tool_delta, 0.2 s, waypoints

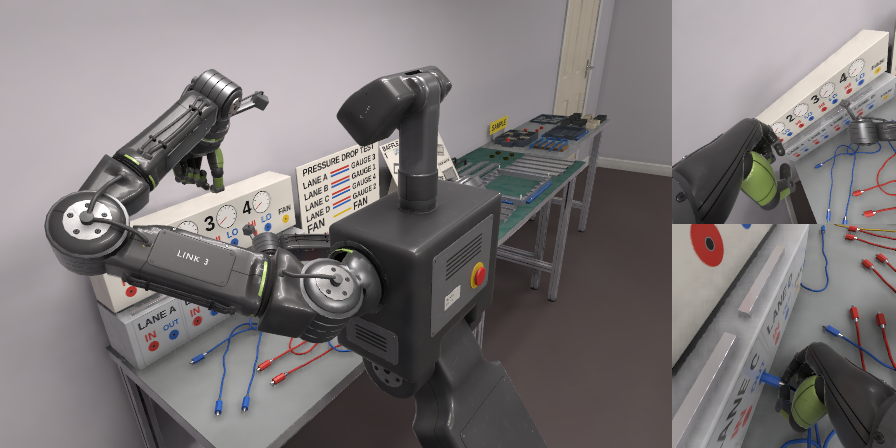R -264 701 1071, -60 80 2, 60 43 68, 0, tips 16 38 106, 19 54 109, 6 45 62, -10 43 56, -22 42 51. L -267 301 835, 0 100 0, 75 0 -67, 4, tips 17 -33 106, 18 -61 108, 6 -44 74, -10 -40 66, -22 -39 60. Base. Camera 738, -3 42 91, 100 6 0

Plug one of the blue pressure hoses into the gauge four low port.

R500502499500500500500t504513493i503486491m500499501r499500500l501499501 L500497501500500500501t500500500i500500500m500500500r500500500l500500500 B500500500
